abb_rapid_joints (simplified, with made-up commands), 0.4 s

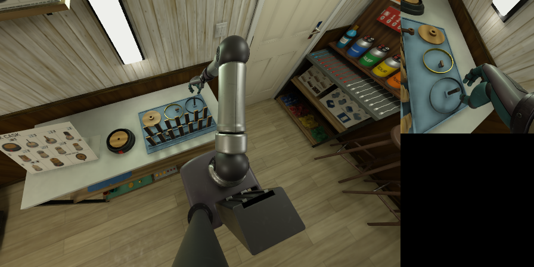R joints 20 59 4 77 52 38 -104, 651 -73 189, 0 0 -100, 70 71 0, 28, tips 15 25 124, 24 68 126, 6 68 125, -10 40 66, -21 39 59. Torso joints 875. Base. Camera 1 131 919, 40 -15 -90, -35 -94 0
MoveAbsJ [20.2,59.4,4.3,76.7,52.0,38.2,-104.4], v10, fine, tool0;
g_MoveTo 27.9;
Set_thumb [15.0,25.1,124.0];
Set_index [23.7,67.9,125.6];
Set_middle [6.0,68.0,125.4];
Set_ring [-10.2,39.8,65.8];
Set_little [-21.0,38.9,59.4];
Set_torso [874.7];
Set_base [0.0,0.0,0.0];

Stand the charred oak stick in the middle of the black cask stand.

MoveAbsJ [20.0,66.9,5.6,71.4,52.4,35.9,-105.9], v150, fine, tool0;
g_MoveTo 28.4;
Set_thumb [15.1,24.6,124.5];
Set_index [23.6,67.0,125.1];
Set_middle [5.9,68.2,125.5];
Set_ring [-10.2,39.9,65.8];
Set_little [-20.6,38.9,59.1];
Set_base [-0.2,-0.1,0.0];
